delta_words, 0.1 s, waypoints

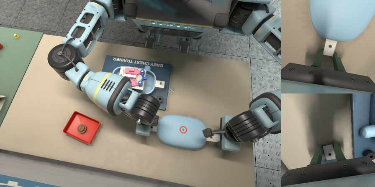R 4 726 163, 0 100 -1, 17 1 99, 36. L 286 727 112, 1 100 0, 18 0 98, 31. Base. Camera 741, -2 92 38, 100 2 0

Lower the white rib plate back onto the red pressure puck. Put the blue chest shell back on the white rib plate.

R up 1 tipaway 0 close 10 L right 0 tipaway 0 close 4 B499500500
